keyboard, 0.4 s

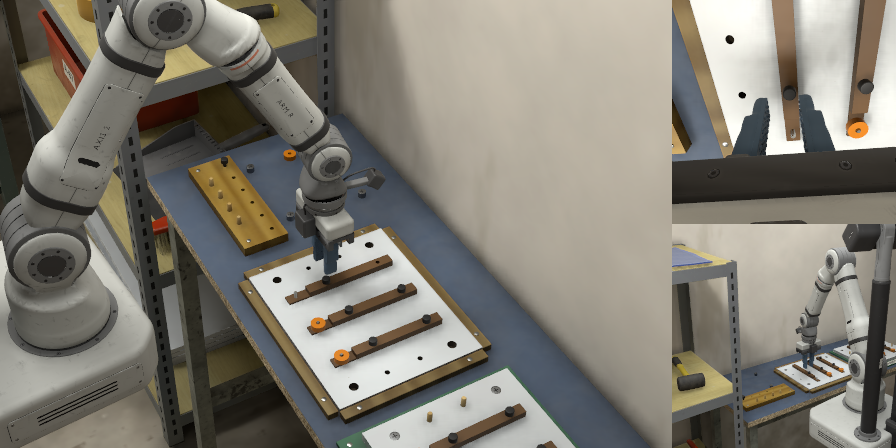R -16 1270 1313, 0 100 0, 48 0 -88, 26. Base. Camera 1344, 0 67 74, 100 0 0

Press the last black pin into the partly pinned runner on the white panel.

> a50 r1 w81
